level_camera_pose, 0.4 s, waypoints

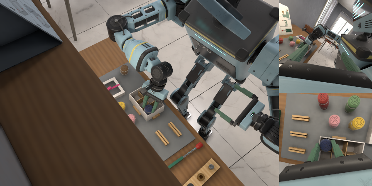R 79 1149 651, -21 93 -31, -83 0 56, 39. L 365 922 564, -70 7 71, 65 -34 68, 110. Camera 1232, 3 84 54, 100 -3 0
R520787413479593469417500556039 L591731391430507571565466568110

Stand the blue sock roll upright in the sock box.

R520788413479593469417500556054
